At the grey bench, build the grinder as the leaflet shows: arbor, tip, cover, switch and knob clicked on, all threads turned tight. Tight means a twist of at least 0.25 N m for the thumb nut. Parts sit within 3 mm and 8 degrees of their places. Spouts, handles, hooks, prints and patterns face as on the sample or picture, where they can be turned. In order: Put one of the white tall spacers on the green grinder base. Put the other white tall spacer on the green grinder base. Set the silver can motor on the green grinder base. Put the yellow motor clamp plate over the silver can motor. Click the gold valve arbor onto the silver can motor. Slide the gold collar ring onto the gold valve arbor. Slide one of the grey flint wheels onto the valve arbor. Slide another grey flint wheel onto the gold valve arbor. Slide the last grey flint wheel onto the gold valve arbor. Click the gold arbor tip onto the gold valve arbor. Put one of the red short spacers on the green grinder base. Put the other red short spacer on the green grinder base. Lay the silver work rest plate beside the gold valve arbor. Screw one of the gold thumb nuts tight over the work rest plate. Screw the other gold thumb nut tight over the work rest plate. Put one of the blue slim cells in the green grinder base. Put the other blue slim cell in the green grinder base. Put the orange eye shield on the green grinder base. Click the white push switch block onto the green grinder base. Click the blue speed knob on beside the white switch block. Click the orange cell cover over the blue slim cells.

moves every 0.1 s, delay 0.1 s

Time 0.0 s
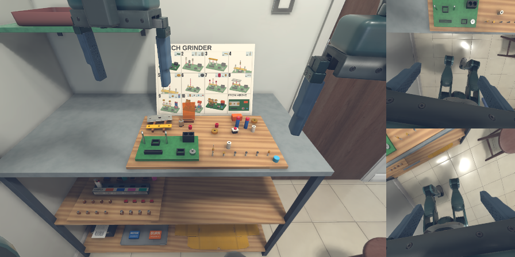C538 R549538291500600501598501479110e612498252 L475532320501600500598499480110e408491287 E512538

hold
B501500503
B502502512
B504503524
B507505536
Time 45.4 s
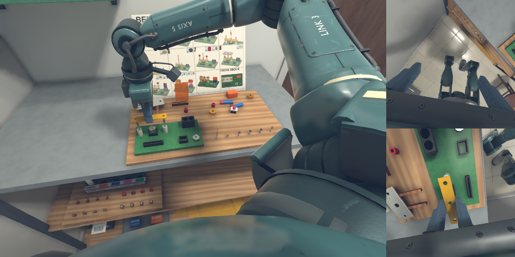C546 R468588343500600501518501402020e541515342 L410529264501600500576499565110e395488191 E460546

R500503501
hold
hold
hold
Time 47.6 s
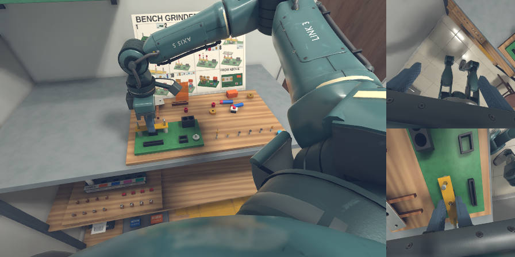C546 R468597343499600501518501402020e539518343 L410529264501600501576499565110e395488191 E460546

hold
hold
hold
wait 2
R500492500
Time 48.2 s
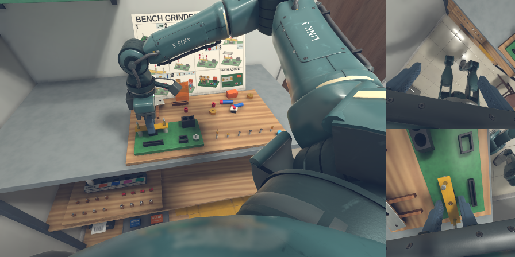C546 R468597343499600501518501402030e539518342 L410529264501600501576499565110e395488191 E460546

R501484500
R508478500500499500500
R519477499500498500487
R534481499500497500500
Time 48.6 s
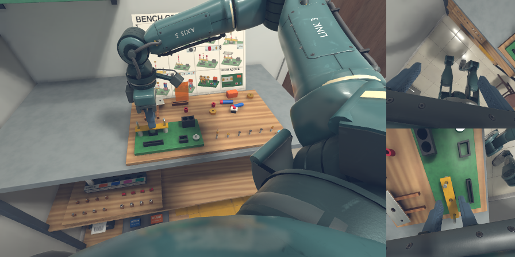C546 R470590343499600501519501402030e542516342 L410529264501600501576499565110e395488191 E460546

R546487499500497500500
R551493498500496500500
R552498498500496499500
R552503498500496499500
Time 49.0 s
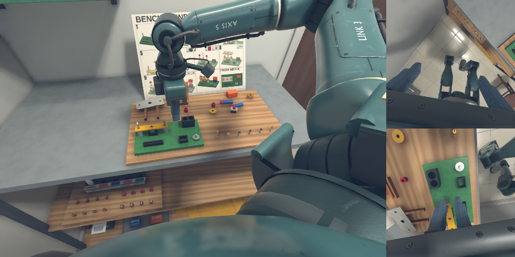C546 R490585342499600501524501403017e562517339 L410529264501600501576499565110e395488191 E460546

R552506498500497499500
R550508498500497499500
R546510498500497500500
R534513499499497500500
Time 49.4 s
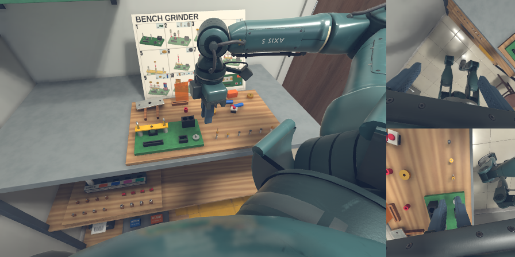C546 R512588342499600501528501404017e584528331 L410529264501600501576499565110e395488191 E460546

R521513499499498499500
R510509500
R503505500
hold
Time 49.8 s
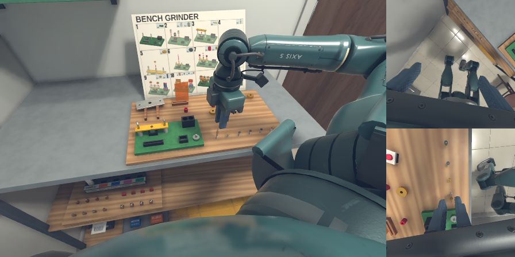C546 R520592341500600501531501405017e594537324 L410529264501600501576499565110e395488191 E460546

hold
hold
R500505500
R500511500
R500513500
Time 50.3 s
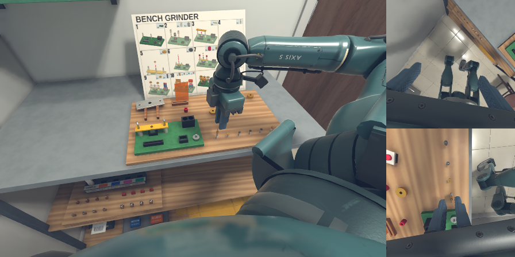C546 R520593341500600500531500405017e594537324 L410529264501600501576499565110e395488191 E460546

R500513500
R500512500
R500512500
R500508500
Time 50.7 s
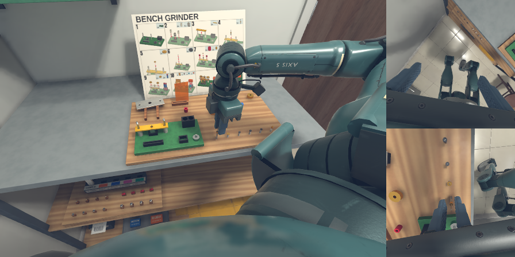C546 R520599341500600500531500405017e593537324 L410529264501600501576499565110e395488191 E460546

R500504500
hold
hold
R500500500500500500483
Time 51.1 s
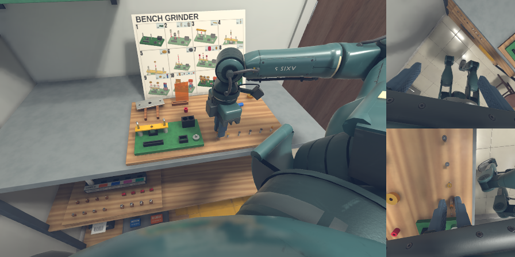C546 R520601341500600501531500405017e593537325 L410529264501600501576499565110e395488191 E460546

hold
hold
hold
hold
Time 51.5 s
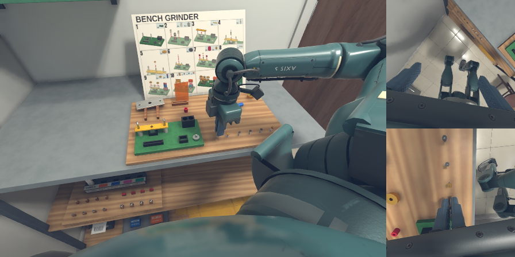C546 R520601341500600501531500405005e593537325 L410529264501600501576499565110e395488191 E460546

hold
R500494500
R499488500
R493482500
R485478501
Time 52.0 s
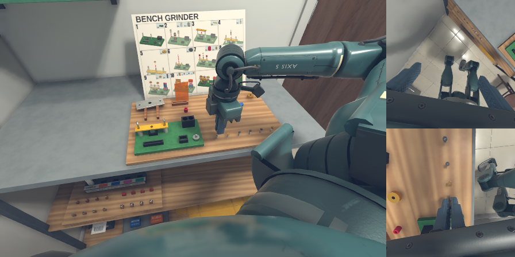C546 R520599341500600501530501405005e593537324 L410529264501600501576499565110e395488191 E460546

R471476502e474483520
R459478502e463477525
R451482502
R448484503
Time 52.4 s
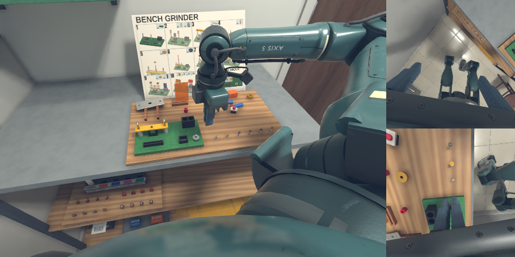C546 R508589342500600500531500405005e583530332 L410529264501600501576499565110e395488191 E460546

R447489502
R446494503
R448500503
R452506502
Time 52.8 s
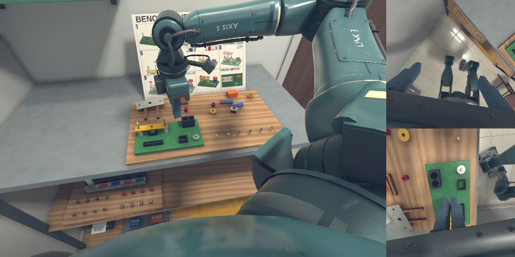C546 R485584343500600500531500405005e560521341 L410529264501600501576499565110e395488191 E460546

R466512501
R481515501
R493512501501500501500
R498507501
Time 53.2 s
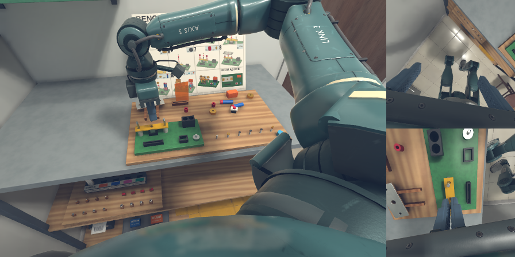C546 R470588343500600500531500405005e544521343 L410529264501600501576499565110e395488191 E460546

R500503500
R501502500
hold
hold
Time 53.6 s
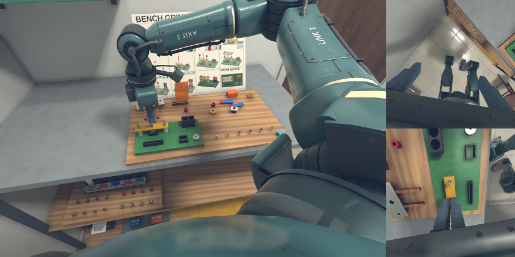C546 R469590343499600501531501405005e544522343 L410529264501600501576499565110e395488191 E460546

hold
R500502501500495500500
R500503501500492500500
R500502500500494500500
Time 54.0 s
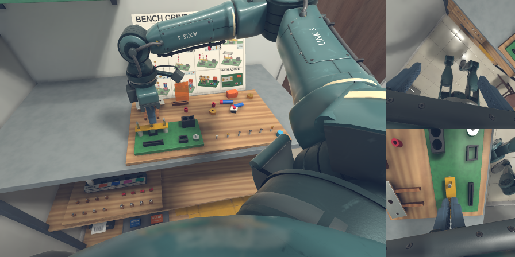C546 R469591344499600501535501406005e544522343 L410529264501600501576499565110e395488191 E460546

hold
hold
hold
R500501500500496500500
R500501500500492500500e499499500
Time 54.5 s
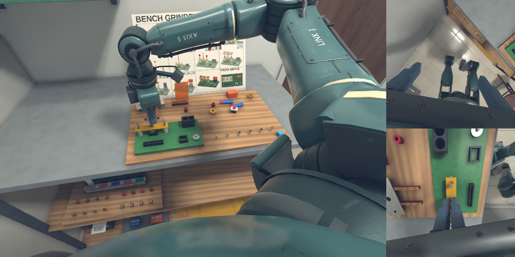C546 R469591344499600501538501408005e544522343 L410529264501600501576499565110e395488191 E460546

R500503500500494500500
R500504500
R500504500
hold
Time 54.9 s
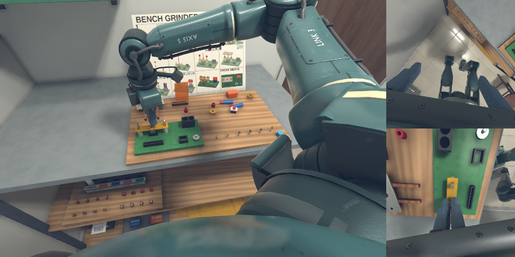C546 R469592344499600501545502411005e544522344 L410529264501600501576499565110e395488191 E460546

hold
R500500500
R500498500
hold
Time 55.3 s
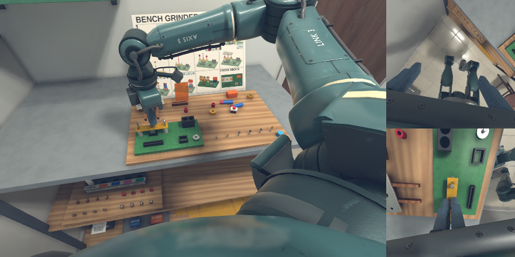C546 R469592344499600501545501411005e544522344 L410529264501600501576499565110e395488191 E460546

hold
hold
R500500501500498500500
R501500501500497500500
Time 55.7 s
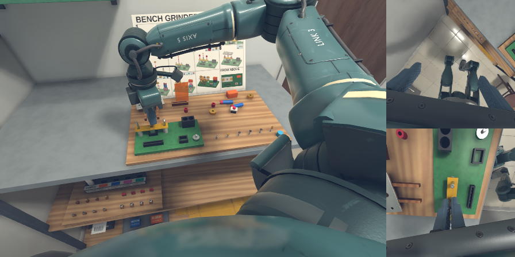C546 R469592344499600501545501411005e544522343 L410529264501600501576499565110e395488191 E460546

hold
hold
hold
R500500500500497500500
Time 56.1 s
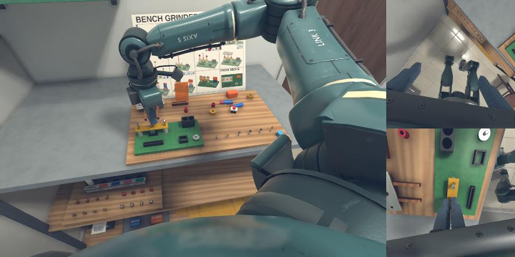C546 R470592344499600501548501412005e544522343 L410529264501600501576499565110e395488191 E460546

R500500500500494500500
R500502500
R500505500
hold
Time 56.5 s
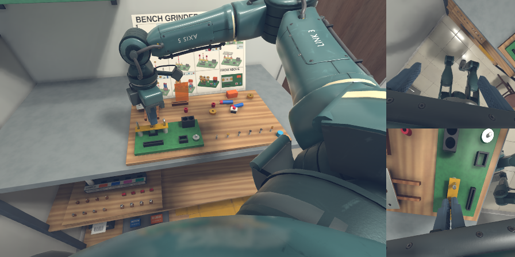C546 R469592344499600501552501415005e544523344 L410529264501600501576499565110e395488191 E460546

hold
R500500500
R500498500
hold
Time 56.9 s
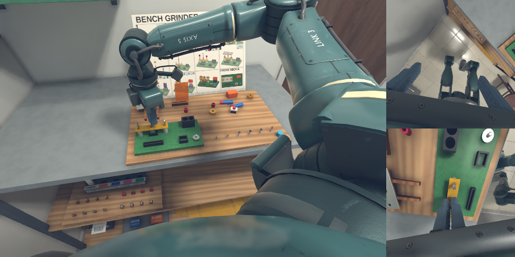C546 R469592344499600501552501415005e544523344 L410529264501600500576499565110e395488191 E460546

hold
hold
R500502500
R500504500
hold
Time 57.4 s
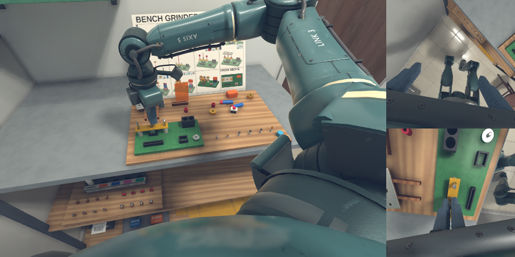C546 R469592344499600501552501415005e544523344 L410529264501600501576499565110e395488191 E460546

hold
hold
R500503500
R500505500
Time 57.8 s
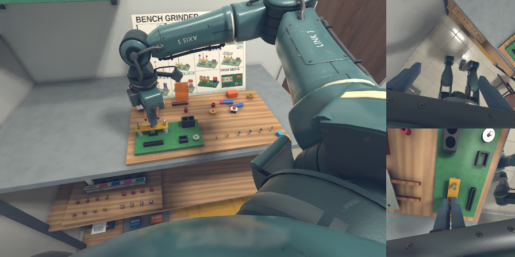C546 R469593344499600501552501415005e544523344 L410529264501600501576499565110e395488191 E460546

R500507500
R500507500
R500508500
R500511500
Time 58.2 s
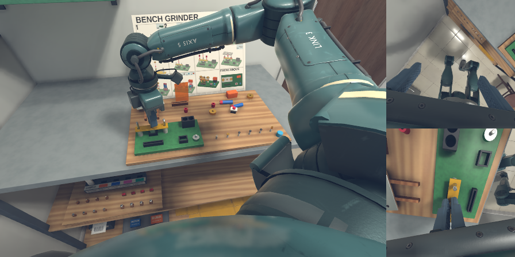C546 R469594344499600502552502415005e543524344 L410529264501600501576499565110e395488192 E460546

R500514500
R501516499
R501517499
hold
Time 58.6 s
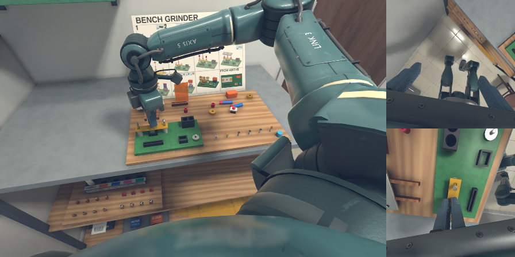C546 R469595345499600502552502415005e543524345 L410529264501600501576499565110e394488192 E460546

hold
R501513499e498501500
R501509499
R501504500
R501501500
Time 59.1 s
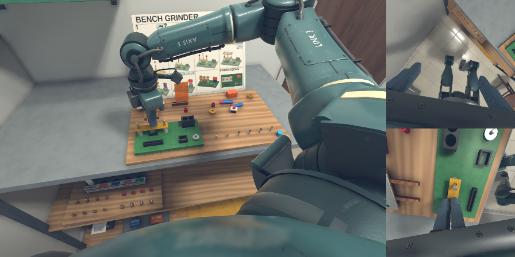C546 R469594344499600502552502415005e543523344 L410529264501600501576499565110e395488192 E460546

R501499500
R500497500
R500497500
hold
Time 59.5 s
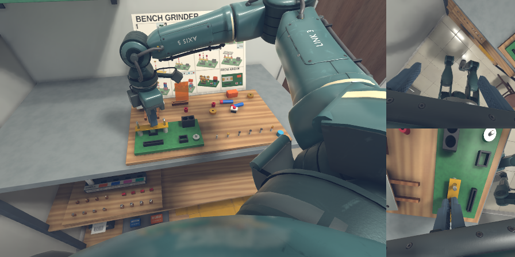C546 R469593344499600501552501415005e543523344 L410528264501600500576499565110e395488191 E460546

hold
R500502500
R500504500500500500510
hold
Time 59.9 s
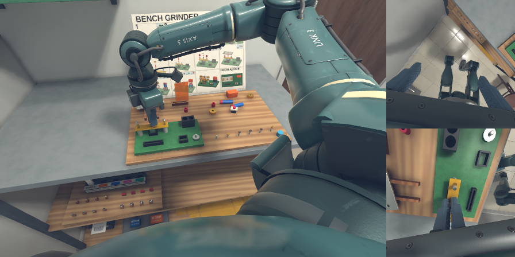C546 R469594344499600501552501415005e544523344 L410528264501600501576499565110e395488191 E460546

hold
hold
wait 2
R500495500
R500488500
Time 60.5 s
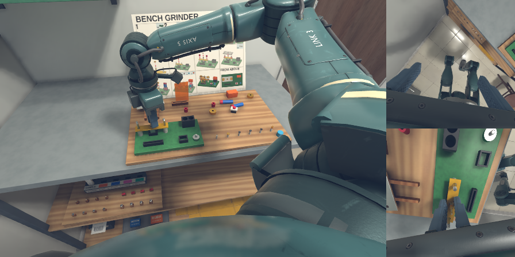C546 R469594344499600501552501415015e543523344 L410529264501600500576499565110e395488191 E460546

R500481500
R502477500
R511480500500501500500
R522487499500502500503
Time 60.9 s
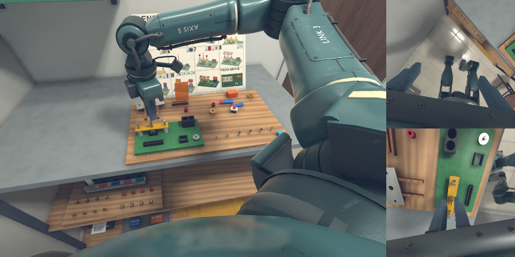C546 R470586344499600501552502415015e545520343 L410529264501600501576499565110e395488191 E460546

R536494500500504500500
R546499500500505500500e545504492
R551503499499505499500
R551506498499505499500
